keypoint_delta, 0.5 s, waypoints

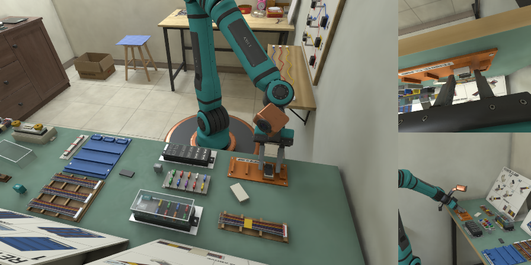R 188 532 442, -19 64 -75, 97 0 -24, 39. Camera 560, -3 66 75, 100 4 0

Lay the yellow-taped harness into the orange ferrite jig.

R470467481530507491533507511
